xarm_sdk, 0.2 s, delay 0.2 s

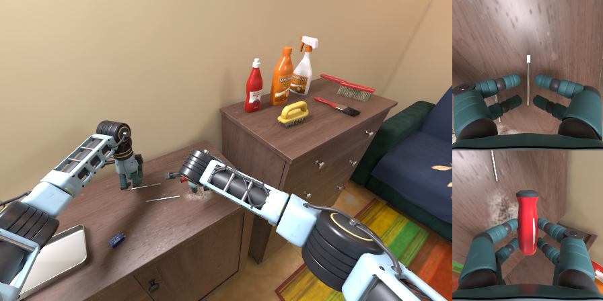R 569 197 92, 58 24 -78, 72 30 63, 23, tips 19 -19 130, 19 20 130, -19 20 130, -19 -19 130. L 543 436 34, 0 0 -100, 90 43 0, 16, tips 19 16 109, 19 -16 109, -19 -16 109, -19 16 109. Camera 139 19 571, 76 15 -63, 19 -98 0
right.set_servo_cartesian([569.2, 197.2, 91.8, 141.0, 0.1, 112.2])
right.set_gripper_position(174)
right.move_thumb(18.6, -19.3, 129.9)
right.move_index(18.6, 19.8, 130.5)
right.move_middle(-18.6, 19.7, 130.5)
right.move_ring(-18.6, -19.4, 130.3)
left.set_servo_cartesian([543.0, 435.6, 34.4, 179.9, -0.1, 115.3])
left.set_gripper_position(124)
left.move_thumb(18.6, 16.2, 109.1)
left.move_index(18.6, -16.3, 109.3)
left.move_middle(-18.6, -16.2, 109.2)
left.move_ring(-18.6, 16.0, 109.0)

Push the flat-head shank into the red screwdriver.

right.set_servo_cartesian([569.3, 197.2, 91.9, 141.0, 0.1, 112.2])
right.set_gripper_position(61)
right.move_thumb(18.6, 6.7, 117.4)
right.move_index(18.6, -20.2, 105.8)
right.move_middle(-18.6, -20.3, 105.8)
right.move_ring(-18.6, 19.6, 106.3)
left.set_servo_cartesian([545.3, 432.4, -5.9, 180.0, -0.1, 115.8])
left.set_gripper_position(125)
left.move_thumb(18.6, 15.7, 108.8)
left.move_index(18.6, -16.9, 108.9)
left.move_middle(-18.6, -16.4, 108.9)
left.move_ring(-18.6, 16.7, 108.5)
